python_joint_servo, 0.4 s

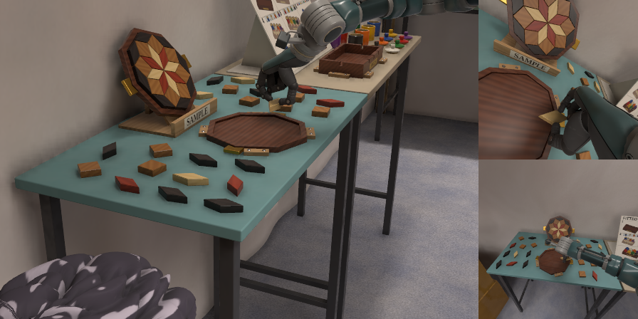R joints 81 39 -92 99 45 -79 87, 614 -122 44, 0 2 -100, 93 -36 -1, 12, tips 18 28 107, 18 64 108, 6 45 62, -10 42 56, -22 42 51. Torso joints 644. Base. Camera 158 1147 479, 36 -85 -39, -92 -40 1
arm.servo_j([1.412, 0.685, -1.602, 1.719, 0.788, -1.376, 1.522])
arm.gripper.move(0.012)
arm.move_thumb(0.018, 0.028, 0.107)
arm.move_index(0.018, 0.064, 0.108)
arm.move_middle(0.006, 0.045, 0.062)
arm.move_ring(-0.010, 0.042, 0.056)
arm.move_little(-0.022, 0.042, 0.051)
torso.move(0.644)
base.move(0.000, 0.000, 0.000)

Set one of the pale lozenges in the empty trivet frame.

arm.servo_j([1.402, 0.545, -1.608, 1.624, 0.777, -1.419, 1.603])
arm.gripper.move(0.000)
arm.move_thumb(0.017, 0.032, 0.105)
arm.move_index(0.019, 0.057, 0.105)
arm.move_ring(-0.011, 0.042, 0.056)
arm.move_little(-0.022, 0.042, 0.050)
torso.move(0.646)
